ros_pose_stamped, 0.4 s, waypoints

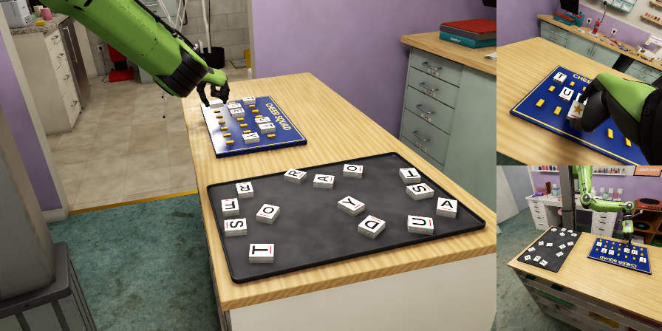R 452 -565 948, 25 -9 -96, -21 -98 4, 21, tips 15 23 124, 16 72 125, 6 45 63, -10 43 56. Base. Camera -636 -216 1344, 81 -33 -48, -41 -91 -7
pose: {position: {x: 0.4517, y: -0.5645, z: 0.9478}, orientation: {x: 0.986, y: -0.101, z: 0.129, w: 0.034}}
gripper: {position: 0.0207}
thumb: {thumb_x: 0.0153, thumb_y: 0.0226, thumb_z: 0.1242}
index: {index_x: 0.0155, index_y: 0.0720, index_z: 0.1252}
middle: {middle_x: 0.0064, middle_y: 0.0446, middle_z: 0.0629}
ring: {ring_x: -0.0104, ring_y: 0.0428, ring_z: 0.0562}
base: {forward: 0.0000, left: 0.0000, turn_left: 0.000}

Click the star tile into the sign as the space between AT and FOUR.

pose: {position: {x: 0.4451, y: -0.5689, z: 0.9206}, orientation: {x: 0.986, y: -0.102, z: 0.133, w: 0.025}}
gripper: {position: 0.0057}
thumb: {thumb_x: 0.0165, thumb_y: 0.0396, thumb_z: 0.1201}
index: {index_x: 0.0174, index_y: 0.0545, index_z: 0.1212}
ring: {ring_x: -0.0103, ring_y: 0.0420, ring_z: 0.0569}
